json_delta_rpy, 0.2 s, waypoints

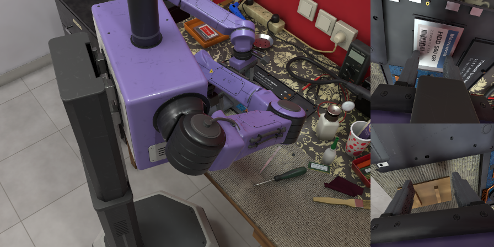R 263 110 57, 11 -15 -98, 97 24 7, 69. L 445 229 31, 6 -16 -98, 93 36 -1, 46. Base. Camera -107 -685 1096, 21 59 -78, 94 -34 -1

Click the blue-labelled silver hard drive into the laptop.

{"right": {"position": {"x": 0.8, "y": 0.2, "z": 0.1}, "rotation": {"roll": 0.0, "pitch": 0.1, "yaw": 0.0}}, "left": {"position": {"x": 0.0, "y": 0.2, "z": 1.8}, "rotation": {"roll": -0.2, "pitch": -0.3, "yaw": 0.0}}, "base": {"forward": 0.1, "left": 0.0, "turn_left": 0.0}}
